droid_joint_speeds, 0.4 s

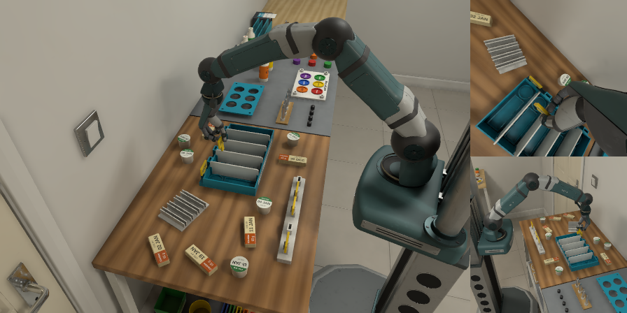R joints -6 41 78 60 -8, 598 69 141, -59 -14 -80, 77 19 -60, 0, tips 17 45 122, 18 59 108, 6 44 74. Torso joints 667. Base. Camera 107 856 866, 37 -66 -65, -87 -49 -1

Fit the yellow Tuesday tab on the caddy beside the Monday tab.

[-0.02, 0.39, -0.52, 0.13, 0.02, 1.00, 0.000, 0.000, 0.000, 0.000, 0.000, 0.000, 0.000, 0.000, 0.000, 0.000, 0.000, 0.000, 0.000]
